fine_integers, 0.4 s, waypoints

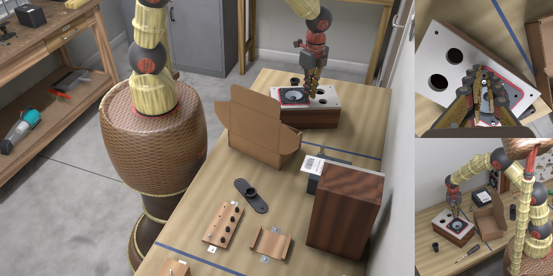R 523 262 151, -1 -1 -100, -52 -86 1, 7. Base. Camera 692 -876 935, -35 66 -66, 91 41 -7
52290,26185,15145,30192,-8399,-49,711,0,0,0

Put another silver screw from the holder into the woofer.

52263,26124,13855,30187,-8398,-47,9,-1,-9,0
